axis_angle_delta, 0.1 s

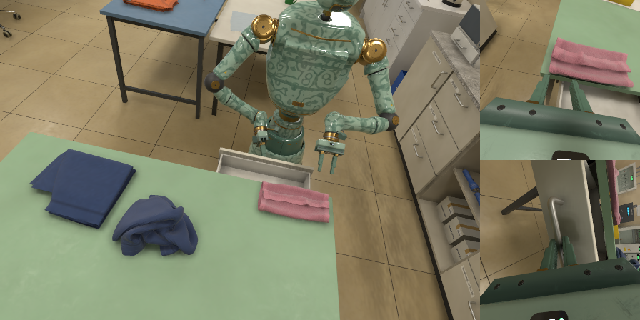R 369 -108 718, 84 31 -45, 47 0 88, 12. L 523 133 883, 81 0 -58, -1 -100 -2, 40. Base. Camera 1368 -222 1756, -68 0 -74, -15 98 14

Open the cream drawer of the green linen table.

right position: -1.3 0.2 -0.3; rotation: 0.02 0.77 0.64 1.4; gripper: 0.0
left position: -0.1 0.0 0.1; rotation: -0.05 -1.00 -0.04 0.1
base: 0.0 0.0 0.0
